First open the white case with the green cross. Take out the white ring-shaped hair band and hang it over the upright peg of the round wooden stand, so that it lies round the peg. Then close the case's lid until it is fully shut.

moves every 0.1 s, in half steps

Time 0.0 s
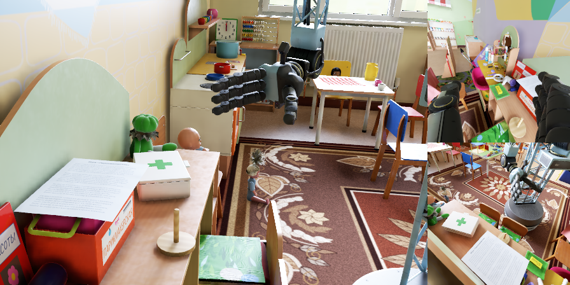C520 R523562483445525420417493555152t500408676i530590678m500590678r470590678e569432519

R500502500
R498504504504498502500t500503500i500497500m500497500r500497500
R495506514509494506500t500507500i500493500m500493500r500493500
R489510528521484512500t500510500i500490500m500490500r500490500
R483516545533474518500t500511500i500489500m500489500r500489500
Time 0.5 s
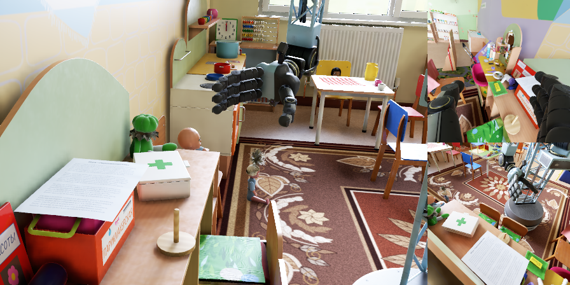C520 R522563487449530419414483548143t500416677i530581679m500581679r470581679e569431518

R475520558542464524500t500509499i500489499m500489499r500489499
R473524567547456527500t500508499i500489499m500489499r500489499
R471526569547450527500t500506499i500490499m500490499r500490499
R471526566546448528500t500506500i500490500m500490500r500490500
R472526563541446529500t500507500i500489500m500489500r500489500
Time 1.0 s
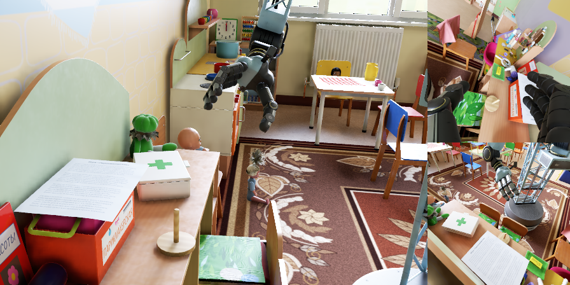C520 R517569502470550419411455505118t500425676i530567678m500567678r470567678e566431515

R473526562539444529500t500508500i500488500m500488500r500488500
R475526561539444529500t500509500i500488500m500488500r500488500e477512479
R475528558537444527500t500510499i500488500m500488500r500488500
R476526555536442528500t500510500i500488501m500488501r500488501
R476526555536442528500t500510500i500488500m500488500r500488500
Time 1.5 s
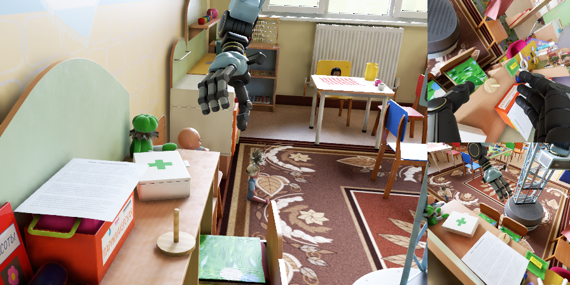C520 R510576519495573431441442443087t500438676i530548678m500548678r470548678e561436511

R478526551537442530500t500510500i500488500m500488500r500488500
R479526545539442529500t500511500i500488500m500488500r500488500
R482524543539442529500t500510500i500495500m500495500r500495500
R484524542540444528500t500511500i500495500m500495500r500495500e499480458
R484524539543446528500t500511500i500497500m500497500r500497500e501476454
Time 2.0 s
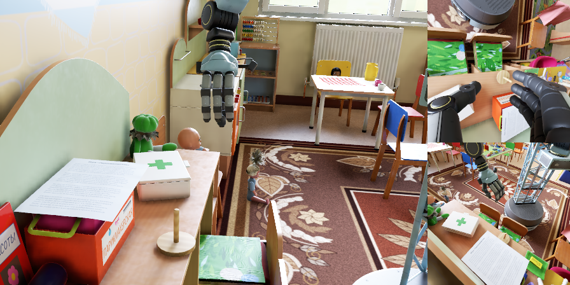C520 R506582530503589455487456411063t500450676i530537678m500537678r470537678e559435506

R483524535543446528500t500512500e507472455
R488522534545446527500t500501500i500499500m500499500r500499500e514468465
R490524534546446526500t500508499i500494499m500494499r500494499e525466487
R489524533548446524500t500502500i500499500m500499500r500499500e533466508
R490524534548446522500t500505500e532472516
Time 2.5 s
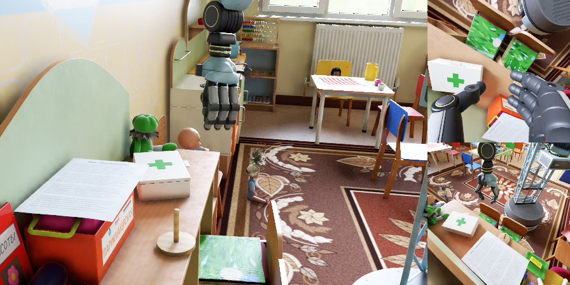C520 R502588542492600495542499409048t500461676i530532678m500532678r470532678e563429502

R489526533548446522500t500503500i500501500m500501500r500501500e522480513
R489528533548446522500t500511498i500495499m500495499r500495499e508490501
R490530534547444520500t500501500i500501500m500501500r500501500e492502486
R489532535544444520500t500501500
R489534535543444521500e455530446
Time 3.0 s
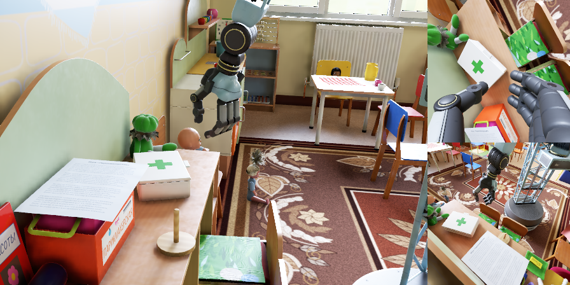C520 R497594552470592525575539447044t500465675i530532678m500532678r470532678e563429502

R491536542541442522500e439546433
R490538544537440523500
R489540550533438525500
R489544560526438525500e447588526
R487548564521438525500e457598556
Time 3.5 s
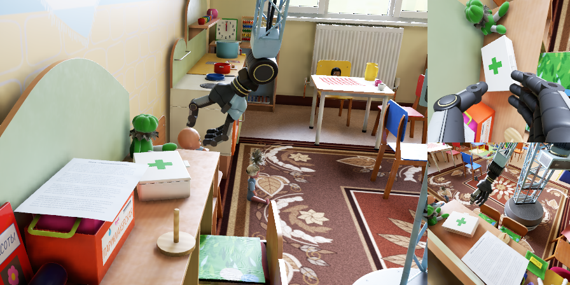C520 R493603565439575525578562504045t500465675i530533678m500533678r470533678e549445497

R485548568510444520500e474596579
R484550569497452510500e485590581
R484544566486464498500e499570580
R484538556479476485500
R488528548478486477500
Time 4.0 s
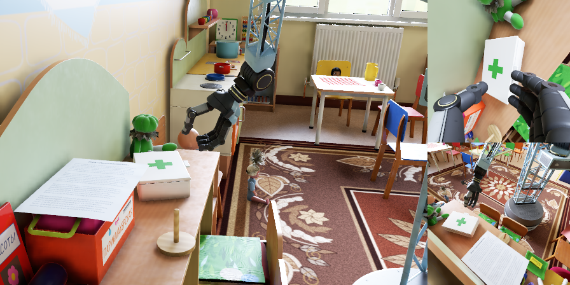C520 R488613579434575497573564525045t500465675i530533678m500533678r470533678e545465516

R490522537480492473500
R493518528484496475500
R495512516490498483500
R499506508495500489500
hold
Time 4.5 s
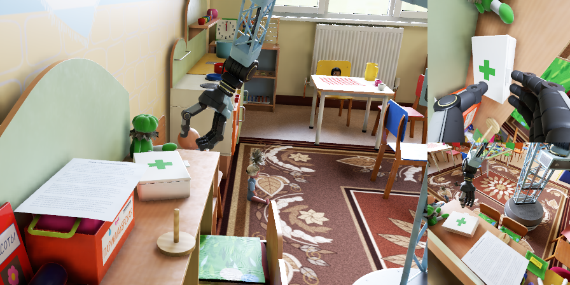C520 R487616584447584487581554521045t500465675i530533678m500533678r470533678e545471520

R500502500
R500502500
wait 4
R499502498498500501500
hold
hold
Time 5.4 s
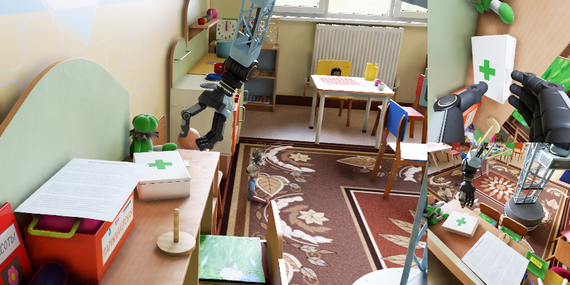C520 R486616584447584487581555520045t500465675i530533678m500533678r470533678e545472521

hold
R499520498500500503500
R496542498498500507500
R495570496497498512500
R492582499497498517500
R484580495497500517500
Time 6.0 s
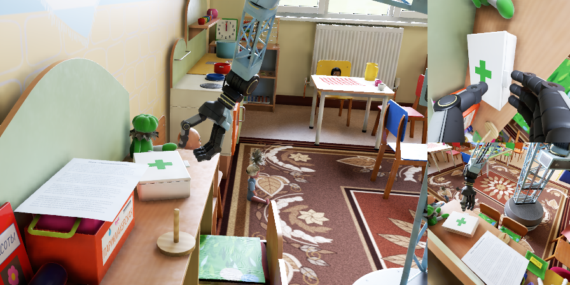C520 R485625584443580485578559520045t500465675i530533678m500533678r470533678e545482527

R475564493496500515500e508556534
R468538491497500510500e504536519
R470516492499500506500
R478494494500500503500
R489480495
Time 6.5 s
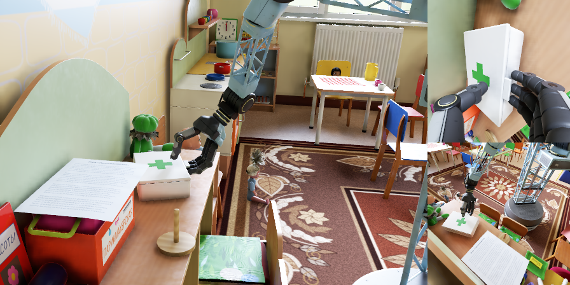C520 R479636582436575483572566519045t500465675i530533678m500533678r470533678e546491530

R497464500
R494452499502500499500
R489436498502500493500
R482424496503500490500
R468410491503500488500
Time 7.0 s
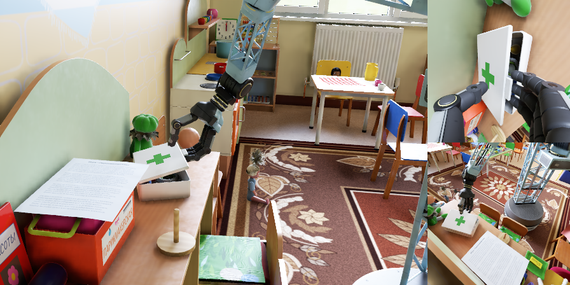C520 R476622581438577484574564520046t500465675i530533678m500534678r470533678e545480525

R457408489503500488500
R444412484504500485500
R435420483504500485500m500499500
R421428481504500485500
R415440478505500486500
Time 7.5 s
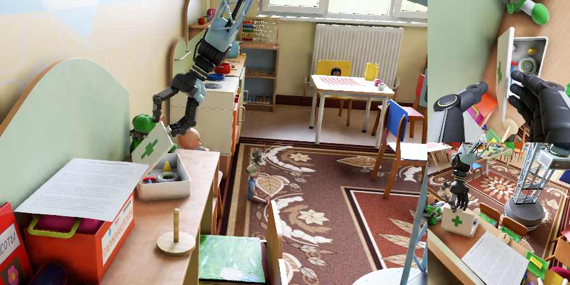C520 R464603578447583486581555521046t500465675i530533678m500534678r470533678e541469510

R405452475505500486500
R402466475505500486500
R405480475505500486500
R412490478505500489500
R430498482502502493500
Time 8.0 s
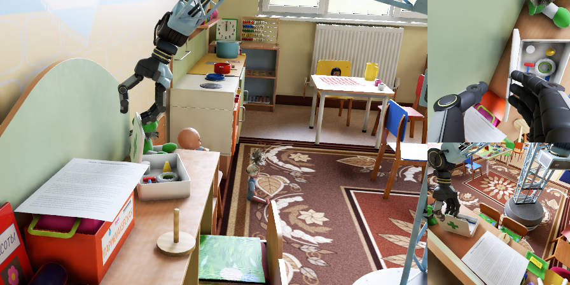C520 R439593571459590489587543524045t500465675i530533678m500533678r470533678e535479500

R451502487501502494500
R474504495
hold
R500502500501500502500
hold
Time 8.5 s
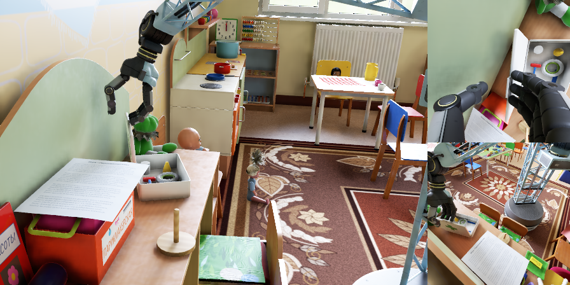C520 R432593570461592490589540523045t500465675i530533678m500533678r470533678e533485500

hold
hold
hold
R502502503
hold
hold
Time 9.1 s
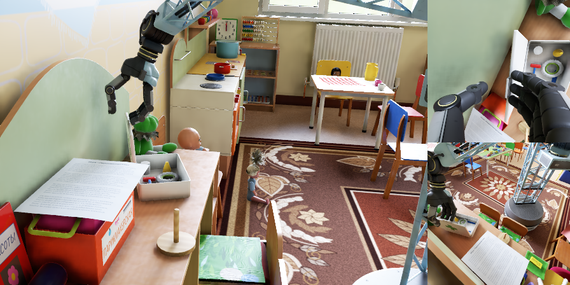C520 R432593570461591490588541523045t500465675i530533678m500533678r470533678e533485500

hold
R515502504496508498500
R534500510492518496500
R558498515488530491500
R570500518483540487500e510460497
R573508518479548485500e507472500
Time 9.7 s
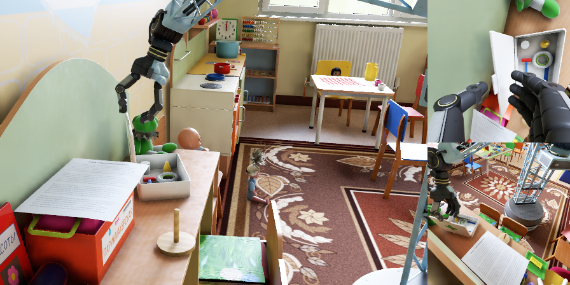C520 R442593572463593490593537503045t500465675i530533678m500533678r470533678e534480499

R567520517479550485500e503488500
R552534514478550484500e500510503
R542542509478552484500e496522508
R532552509478552484500e495534511
R525556507480552483500e495542514
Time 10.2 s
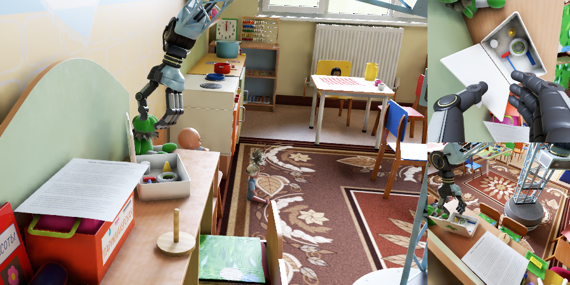C520 R455601576470595487587521456045t500465675i530533678m500533678r470533678e534482501

R523560508478550484500
R523560508479552485500
R524558505479552485500
R522558503479552485500
R522558506479550485500
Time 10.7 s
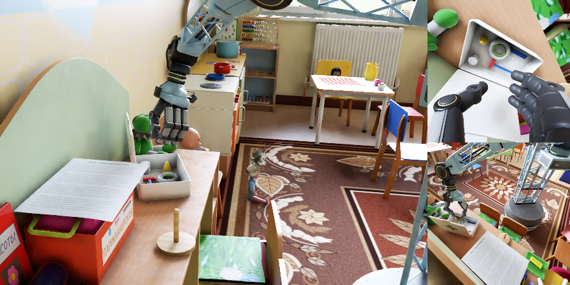C520 R461615577476595481560499420045t500465675i530533678m500533678r470533678e534494506

R522556506481548487500
R518546504485540489500
R514534502487530492500
R508520501492516496500
hold
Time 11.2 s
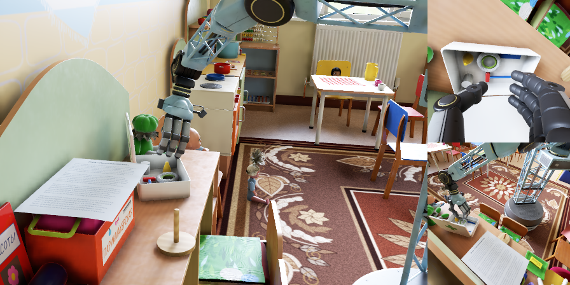C520 R465625578478594475533484407045t500465675i530533678m500533678r470533678e535503511

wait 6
R499500498
hold
hold
hold
Rt500484500i500501500m500501500r500501500
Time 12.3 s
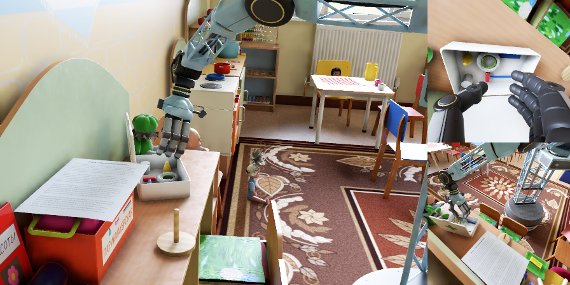C520 R465625578478594475532483407045t500465675i530533678m500533678r470533678e534503511

Rt500472501
Rt500472500
Rt500477500m500501500
Rt500486499
hold
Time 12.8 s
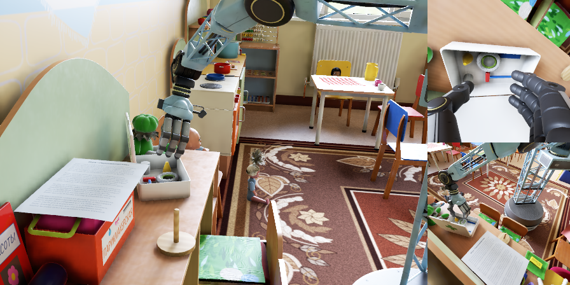C520 R465625578478594475532483407077t500434676i530534678m500534678r470534678e534503511

hold
hold
hold
R499520498
R498542497500496500500
R498566494500494500500
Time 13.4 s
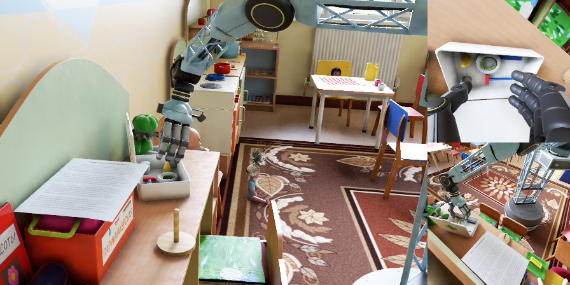C520 R465630577478594475534483407080t500432676i530534678m500534678r470534678e535506511

R498574494500494500500
R498570494500496500500
R498560497501496502500
R496544498
R498534497
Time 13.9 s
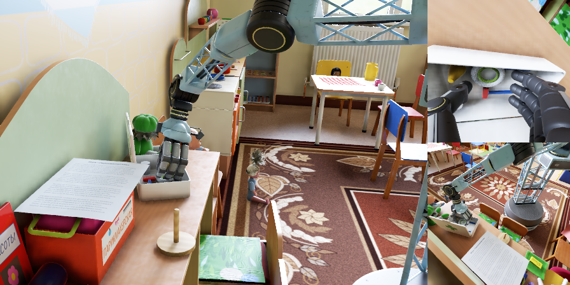C520 R464644576479594474537483409080t500431676i530534678m500534678r470534678e536519514

R499520498500500500500
R502510499
hold
hold
hold
R500504500
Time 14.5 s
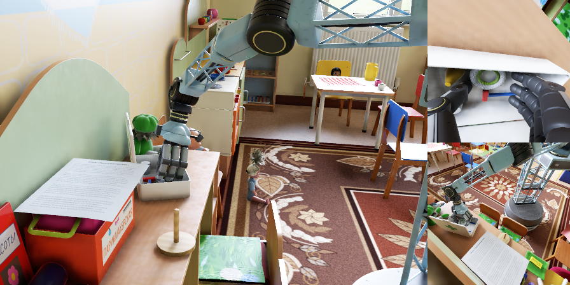C520 R464646576479594474537483409080t500431676i530534678m500534678r470534678e536521515

R500506500
R500508500
hold
Rt500497500
Rt500494501
hold
Rt500494501
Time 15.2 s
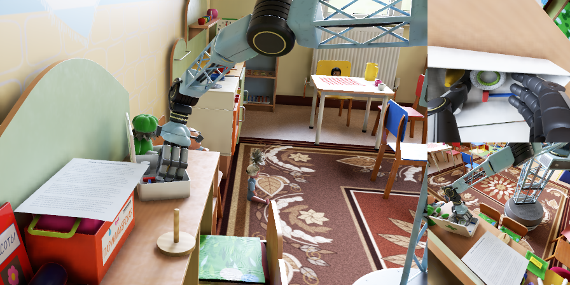C520 R464647576479594475537484409082t500429676i530534678m500534678r470534678e536521515

R500508500t500494500
R500510500
Rt500497499
Rt500500498
Rt500503497
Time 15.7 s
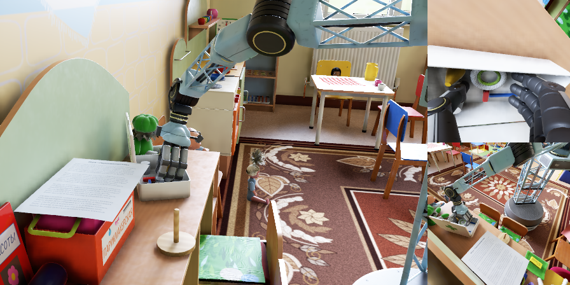C520 R464647576478595476537485408086t500425676i530534678m500534678r470534678e536521514

Rt500505497
Rt500507498i500491500
Rt500507500i500492501
Rt500506503i500492501
R502504499t500508505i500492501
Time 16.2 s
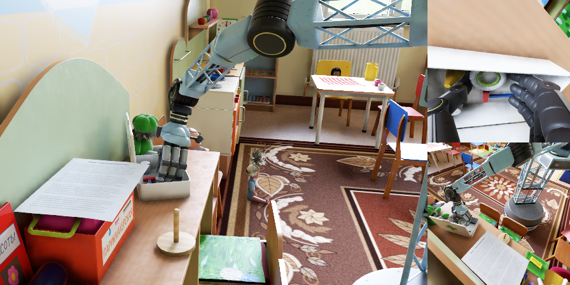C520 R464647576479594475537484409080t500432674i530528679m500534678r470534678e537521515

Rt500511505i500492500
Rt500510505i500490499
Rt500505504i500489498
Rt500498502i500489498
Rt500492499
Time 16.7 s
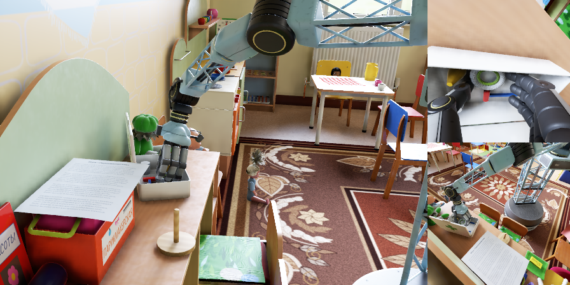C520 R464647576478595476537485408078t500433679i530521679m500534678r470534678e536520514

Rt500486495
Rt500489494
Rt500494494
Rt500497494
Rt500504498
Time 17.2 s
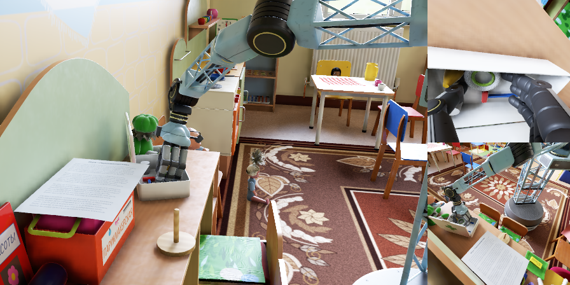C520 R464647576479594475537483409089t500423672i530513677m500534678r470534678e536521515

Rt500508502
Rt500511506
R502508499501500502500t500511506
R502510499t500511506
R502504499t500511505
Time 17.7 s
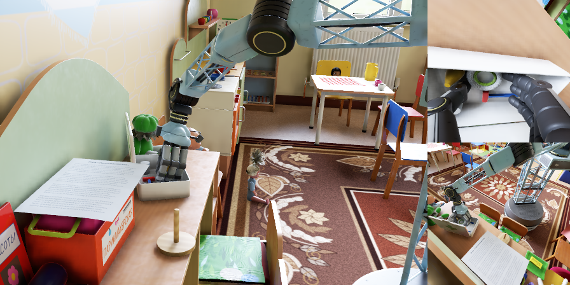C520 R464647576478595476537485408083t500428676i530515678m500534678r470534678e536521514

R503490500
R504470499t500507502
R505444504t500503499
R505426506t500498496
R506416508499500498500t500496494
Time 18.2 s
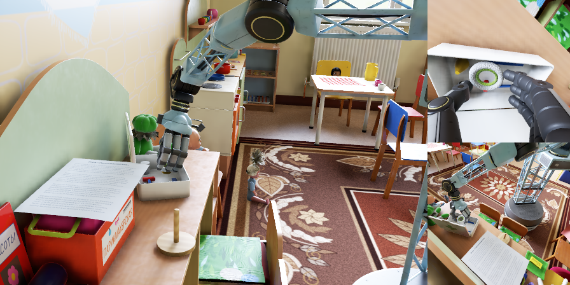C520 R465635577478594475537484408080t500431677i530517679m500534678r470534678e535512512

R506424505t500496494e499432496
R505440504t500493494e500446497
R502466503t500493496i500496498
R501486502
Rt500506505i500497499
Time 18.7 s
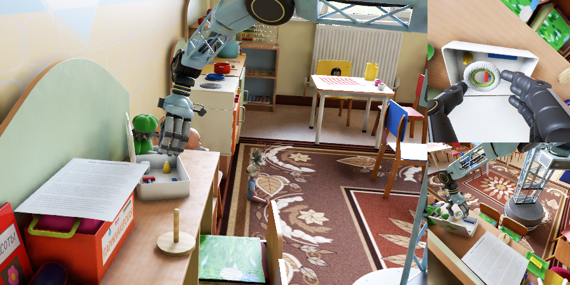C520 R466624578479594475537484408088t500423671i530512677m500534678r470534678e535502511

R500502500t500508505
Rt500510506i500497499
Rt500511506
Rt500511505
R503498488t500510505
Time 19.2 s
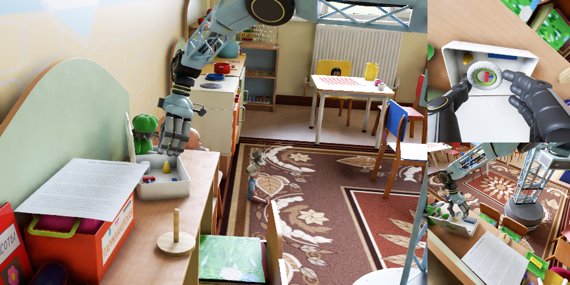C520 R466624578479594475537484409081t500430678i530515678m500534678r470534678e535502511

R509494468t500507503
R516486441500502500500t500503500
R524480418t500500497
R527478398500502500500
R528478390499502498500
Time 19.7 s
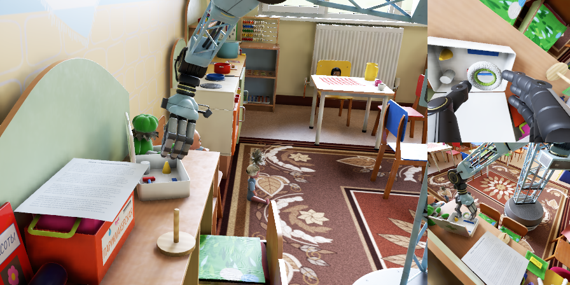C520 R471620560478594475536484408082t500430677i530514677m500534678r470534678e532490497

R526480387499502498500t500500498
R522482385499504498500t500499498
R519484384t500498498
R516486384500502497500t500498499
R514488383500502497500t500499501
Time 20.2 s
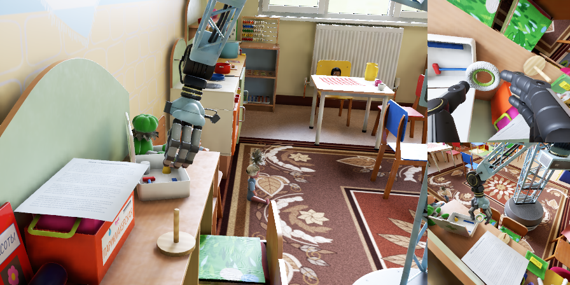C520 R476615531477594476533484407085t500426674i530511677m500534678r470534678e531474475

R510492381499504498500t500500503i500496499
R508496382
R504498383500502500500
R499500384500502500500
R497502388
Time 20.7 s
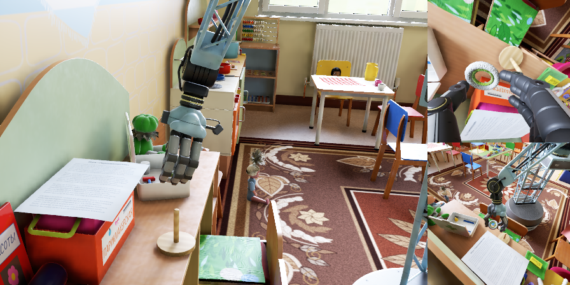C520 R476614502477594476530484406086t500425677i530509676m500534678r470534678e535465454

R497504408499502498500
R496504431
R499502461
hold
R500502497
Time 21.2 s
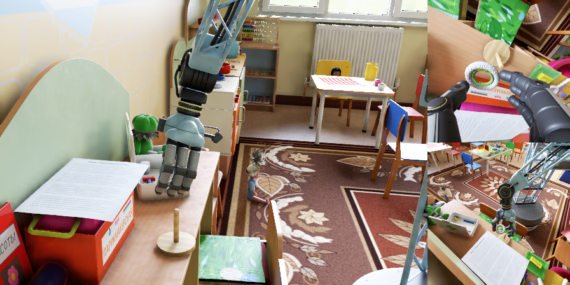C520 R476614490477594476529483406086t500425677i530509676m500534678r470534678e537463444

hold
R500502500
R500502497
R506506481
R510512460
R514522445
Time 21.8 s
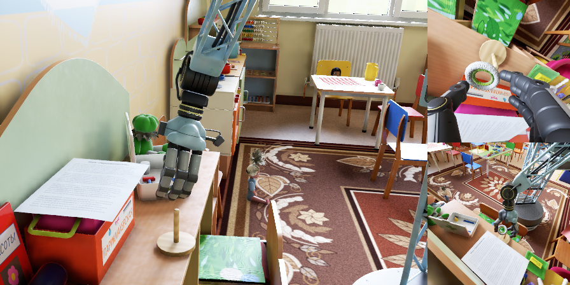C520 R477615485477594476529483406086t500425677i530509676m500534678r470534678e538462442

R516534444
R513546463
R505556486
R500566497
R500576500
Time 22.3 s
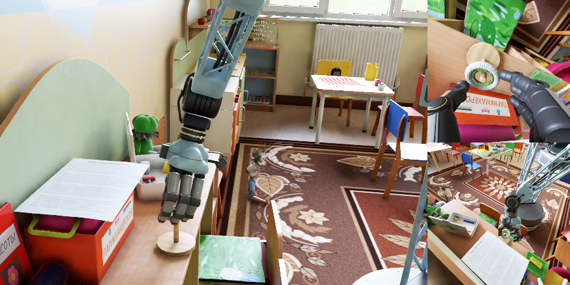C520 R479628478477594476529483406086t500425677i530509676m500534678r470534678e536469439

R500578500
R500574500
R500560500
R500542500
R500522500
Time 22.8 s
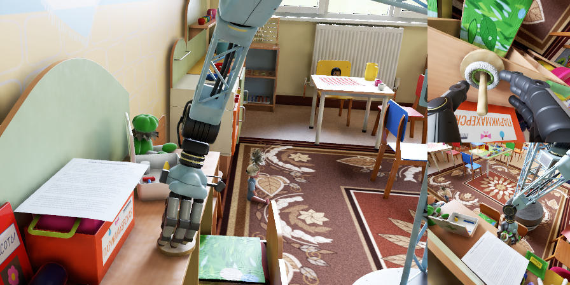C520 R479643478477594476529483406086t500425677i530509676m500534678r470534678e531482442

hold
R500502500
hold
Rt500506499
R500502500t500503500i500499500
R500504500t500499500i500500499
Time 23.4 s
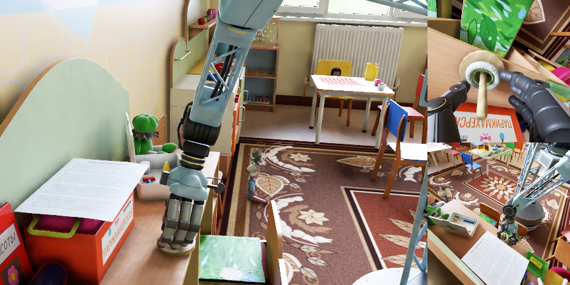C520 R479644478477594476529483406084t500427676i530510677m500534678r470534678e531483442

Ri500500499m500501500r500501500
R500500500t500497500
R500486500t500498500i500502500m500502500r500502500
R500470500t500498500i500503501m500503500r500503500
R500448500i500511502m500509500r500510500
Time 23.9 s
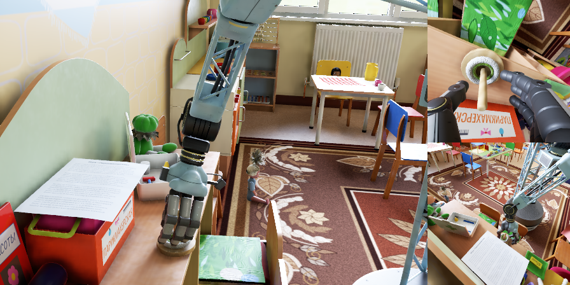C520 R479640478477594476529483406090t500423677i530512676m500537678r470536678e532480441

R500430500t500497499i500518502m500516500r500516500
R500416500t500494499i500522501m500521500r500521500
R500414500t500492499i500523501m500521500r500520500
R500426500t500492500i500524500m500515500r500515500
R500446500t500496500i500521500r500509500
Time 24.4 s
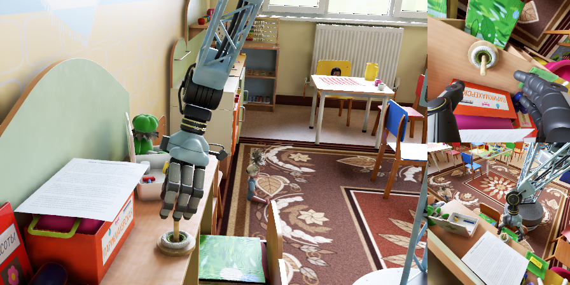C520 R479620478477594476529483406124t500415676i530543678m500562678r470562678e537465439

R500470500t500499500i500517500
Rt500503500i500514500
Ri500513500
Rt500503500i500510500
Rt500503500
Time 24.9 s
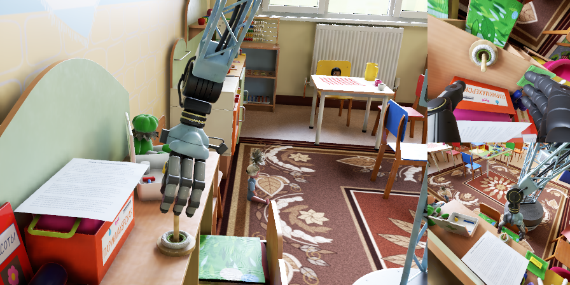C520 R479617478477594476529483406123t500417676i530562678m500564678r470564678e539462438

R500500503t500511500i500497500m500499500r500498500
R496492515504492502500t500514500i500492500m500495500r500495500
R494480532508482504500t500515500i500489500m500492500r500491500
R487462554510470507500t500514500i500489500m500489500r500489500
R483450572514460509500t500512500i500488500m500489500r500488500
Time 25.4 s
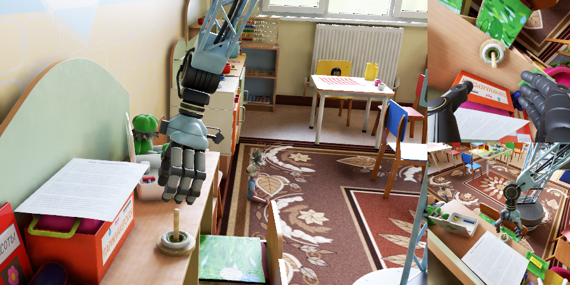C520 R477612486477595478543490411097t500435676i530552678m500555678r470555678e539460440

R480442587518452511500t500510500i500488500m500488500r500488500
R477442594521448512500t500509500i500488500m500488500r500488500
R472444600521446512500t500509500i500488500m500488500r500488500
R465446605521446512500t500509500i500495500m500488500r500488500
R461452608519448513500t500510500i500495500m500495500r500495500
